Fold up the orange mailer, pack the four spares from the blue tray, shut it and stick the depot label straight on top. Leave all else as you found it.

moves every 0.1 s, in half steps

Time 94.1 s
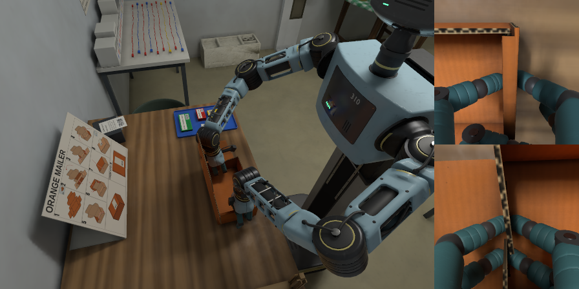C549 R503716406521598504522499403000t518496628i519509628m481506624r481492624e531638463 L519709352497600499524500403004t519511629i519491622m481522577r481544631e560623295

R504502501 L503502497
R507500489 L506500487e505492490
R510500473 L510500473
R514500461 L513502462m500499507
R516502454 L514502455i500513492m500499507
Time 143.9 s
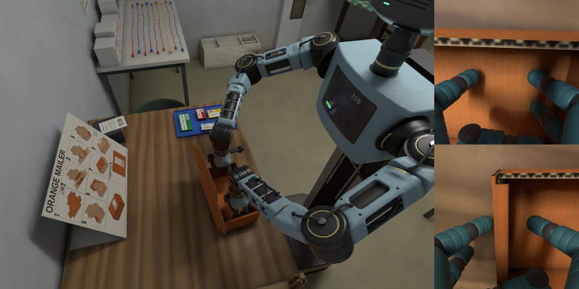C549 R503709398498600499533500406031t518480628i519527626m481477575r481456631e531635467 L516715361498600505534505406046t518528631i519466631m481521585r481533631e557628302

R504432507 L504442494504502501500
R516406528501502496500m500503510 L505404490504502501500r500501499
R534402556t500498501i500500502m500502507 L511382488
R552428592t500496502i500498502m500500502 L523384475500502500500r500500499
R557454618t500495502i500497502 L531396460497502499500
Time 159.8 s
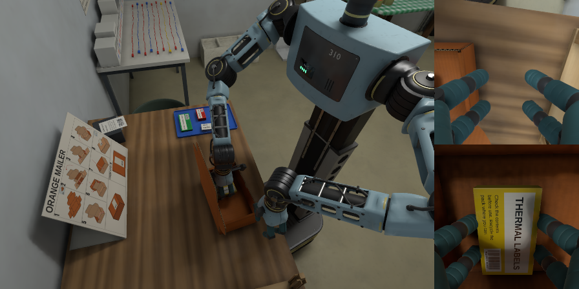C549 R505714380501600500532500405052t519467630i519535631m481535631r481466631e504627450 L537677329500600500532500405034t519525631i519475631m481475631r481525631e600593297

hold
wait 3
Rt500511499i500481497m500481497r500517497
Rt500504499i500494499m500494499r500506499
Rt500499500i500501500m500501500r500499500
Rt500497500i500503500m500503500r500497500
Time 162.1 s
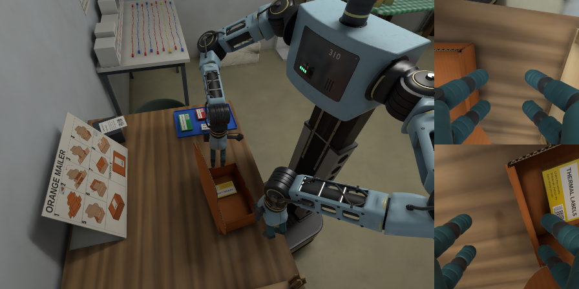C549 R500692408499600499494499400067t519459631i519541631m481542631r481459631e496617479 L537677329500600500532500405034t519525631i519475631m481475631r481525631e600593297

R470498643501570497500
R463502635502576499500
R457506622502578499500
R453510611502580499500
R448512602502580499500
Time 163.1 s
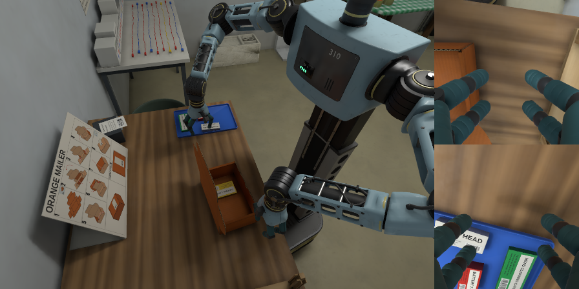C549 R480697450500600500412500452067t519459631i519541631m481542631r481459631e506605512 L537677329500600500532500405034t519525631i519475631m481475631r481525631e600593297

R419530616500554500500
R420536620501538502500
R426546620501522502500
R432552611
R453540581
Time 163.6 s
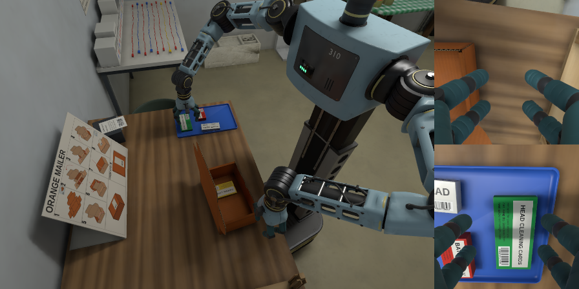C549 R463706474501600500403501477067t519459631i519541631m481542631r481459631e509604514 L536677329500600500532500405034t519525631i519475631m481475631r481525631e600593297

R474522547
hold
hold
hold
hold
hold
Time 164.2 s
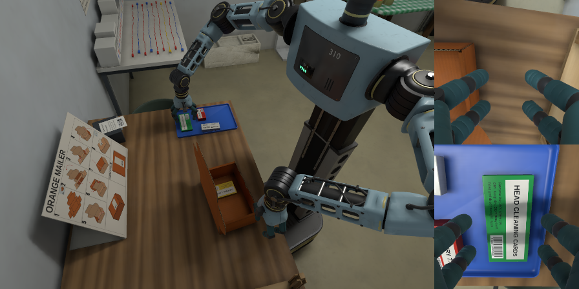C549 R460708478500600500403500477067t519459631i519541631m481542631r481459631e509605514 L536677329500600500532500405034t519525631i519475631m481475631r481525631e599593297

hold
R503500497
hold
R503498497
hold
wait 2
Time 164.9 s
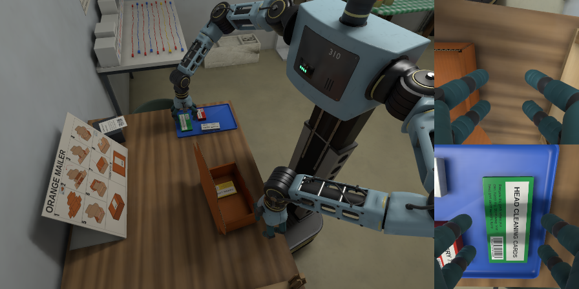C549 R460708478500600500403500477067t519459631i519541631m481542631r481459631e509605514 L536677329500600500532500405034t519525631i519475631m481475631r481525631e599593297

R503516501
R503532503
R503544503
R501542502
R503530501
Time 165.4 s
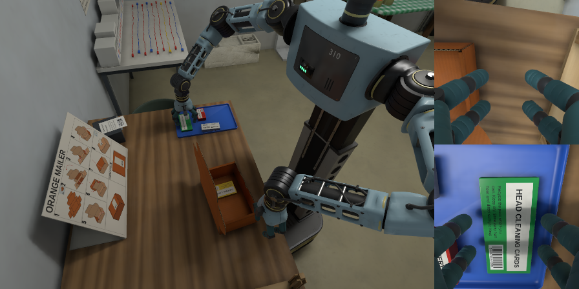C549 R460713478500600500403500477067t519459631i519541631m481542631r481459631e508608512 L536677329500600500532500405034t519525631i519475631m481475631r481525631e599593297

hold
Rm500500501
Rm500501500
Rm500501500
Rm500500499
Rt500506500i500495500m500495500r500505500
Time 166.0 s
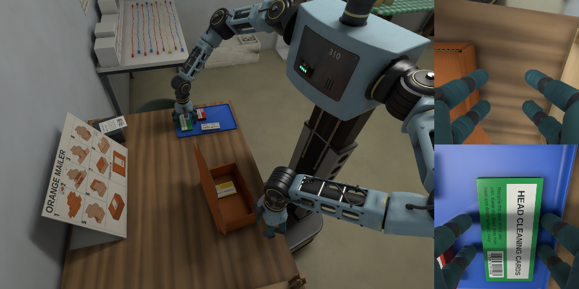C549 R461716478500600500403500477066t519459631i519541631m481541631r481459631e508610511 L536677329500600500532500405034t519525631i519475631m481475631r481525631e599593297

hold
Ri500495500m500495500r500505500
Rt500505500i500495500m500495500r500505500
Rt500505500i500495500m500495500r500505500
Rt500505500i500495500m500495500r500505500
Rt500501500i500499500m500499500r500501500
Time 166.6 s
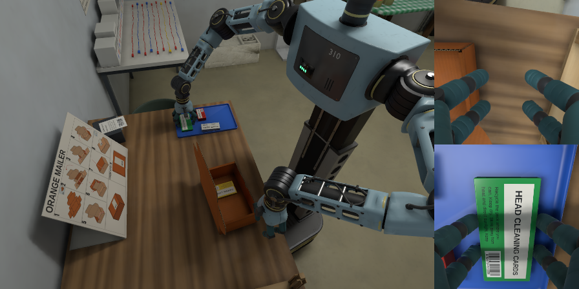C549 R460716478500600500403500477051t519467631i519535631m481534631r481466631e508610511 L536677329500600500532500405034t519525631i519475631m481475631r481525631e599593297

Rt500506500i500490499m500490499r500509499
Rt500512498i500480496m500481496r500518496
Rt500516497i500474494m500475494r500524494
R502494499i500476494
R502474499
R504450494
R516432473
R535426446
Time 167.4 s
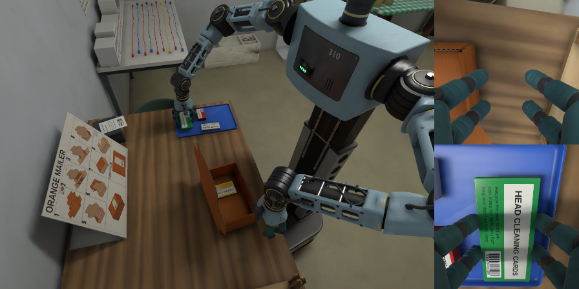C549 R461710477500600500403500477049t519468631i519533631m481533631r481467631e509606513 L536677329500600500532500405034t519525631i519475631m481475631r481525631e599593297

R554432416500496500500
R568440395500490500500
R577450383499472498500e488498489
R582458380499454498500e480506477
R581464384499436498500
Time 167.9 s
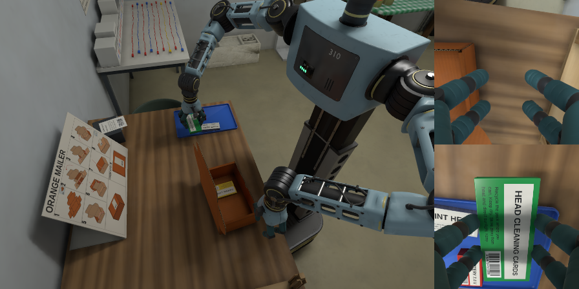C549 R473699458500600500406500465049t519468631i519533631m481533631r481467631e508604514 L536677329500600500532500405034t519525631i519475631m481475631r481525631e599593297

R577470390500426500500
R571474398500420500500
R568478401500418500500
R564480402499418498500
R563484399499418498500
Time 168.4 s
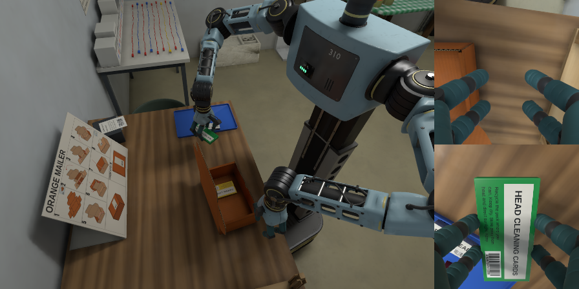C549 R487694437500600500436500423049t519468631i519533631m481533631r481467631e503608506 L537677329500600500532500405034t519525631i519475631m481475631r481525631e599593297

R562486390499418498500
R562490382500422500500
R560492372500428500500e467536389
R557494363498436501500e473534374
R555496357498444501500e479530363
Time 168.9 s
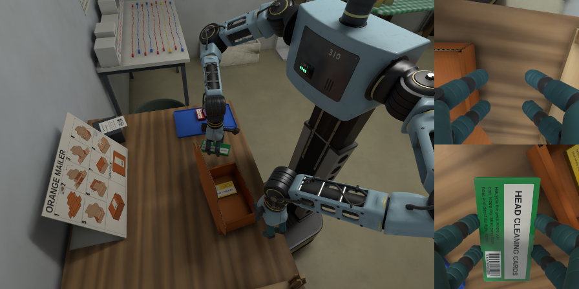C549 R499692414500600501483501401049t519468631i519533631m481533631r481467631e497616487 L537677329500600500532500405034t519525631i519475631m481475631r481525631e600593297

R553496356498448501500
R550498354498452501500
R548498353498456501500
R545500352498460501500
R541500353498464501500
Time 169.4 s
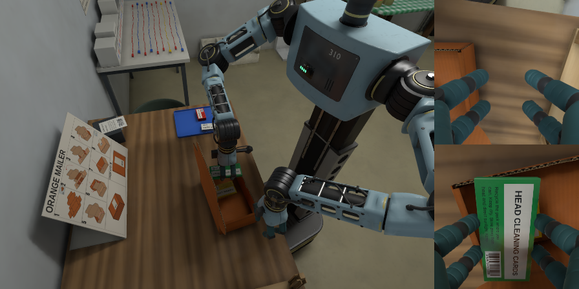C549 R509692385500600501516501401049t519468631i519533631m481533631r481467631e498621459 L537677329500600500532500405034t519525631i519475631m481475631r481525631e600593297

R537500353498470501500
R533500358498474501500
R524498397
R514498442
R506498479496496501500
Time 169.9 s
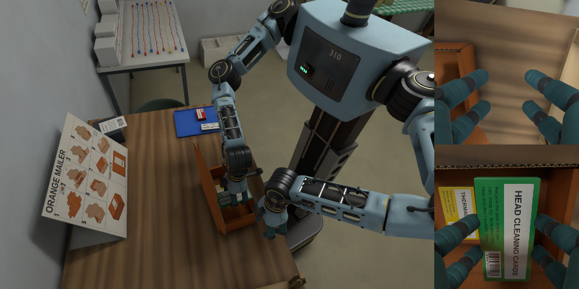C549 R515692360500600501532501405049t519468631i519533631m481533631r481467631e507620435 L537678329500600500532500405034t519525631i519475631m481475631r481525631e600593297

hold
hold
hold
hold
hold
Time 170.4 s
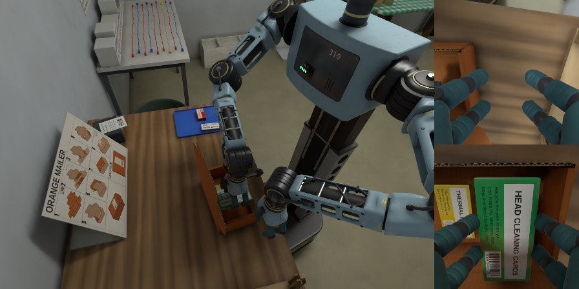C549 R515692360500600500533500405049t519468631i519533631m481533631r481467631e507620434 L537677329500600500532500405034t519525631i519475631m481475631r481525631e600593297

R499498504
hold
hold
hold
hold
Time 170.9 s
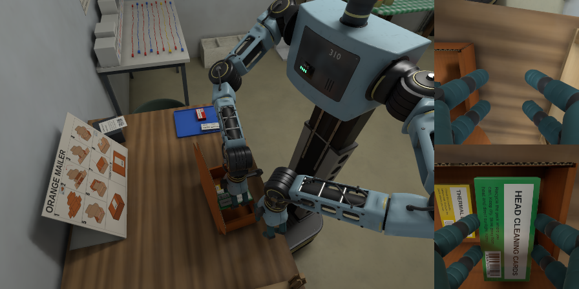C549 R514692360500600500533500405049t519468631i519533631m481533631r481467631e507620435 L537677329500600500532500405034t519525631i519475631m481475631r481525631e600593297

R496528501
R492556501
R489580499
R489586499
R492582501
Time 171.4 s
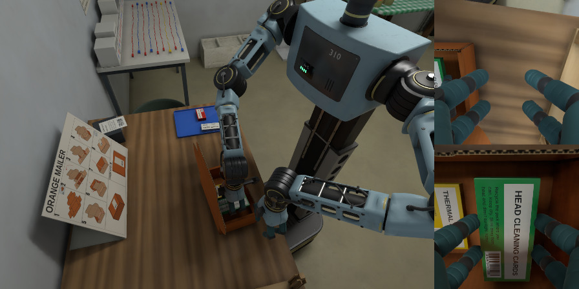C549 R513704359501600500533500405049t519468631i519533631m481533631r481467631e512624432 L537677329500600500532500405034t519525631i519475631m481475631r481525631e600593297

R494574502
R499562503
R499550503
R501532504
hold
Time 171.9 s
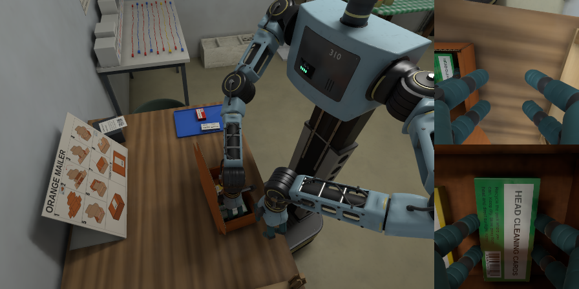C549 R512715359500600500532500405049t519468631i519533631m481533631r481467631e519627428 L537677329500600500532500405034t519525631i519475631m481475631r481525631e599593297

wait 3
Rt500512498i500482497m500482497r500517497
Rt500504499i500494499m500494499r500506499
Rt500499500i500501500m500501500r500499500
Rt500497500i500503500m500503500r500497500
Rt500495500i500504500m500505500r500495500
Rt500493500i500506500m500506500r500493500
